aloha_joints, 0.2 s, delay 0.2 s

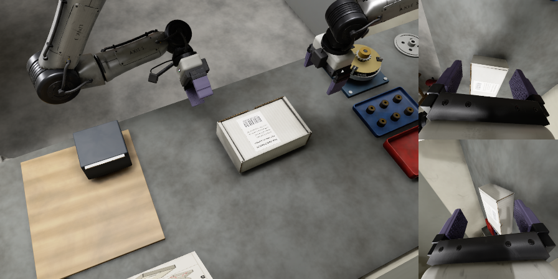R joints 4 41 -97 133 -63 -95 1, 177 -132 120, 88 1 -47, -47 0 -88, 93. L joints 87 40 -127 139 58 -68 16, 284 168 181, 0 0 -100, 100 1 0, 94. Torso joints 470. Base. Camera 715 -378 866, -46 24 -85, 43 90 2
[1.520, 0.704, -2.213, 2.425, 1.006, -1.184, 0.285, 1.00, 0.069, 0.721, -1.700, 2.314, -1.094, -1.654, 0.026, 0.99, 0.470, 0.000, 0.000, 0.000]

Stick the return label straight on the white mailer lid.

done
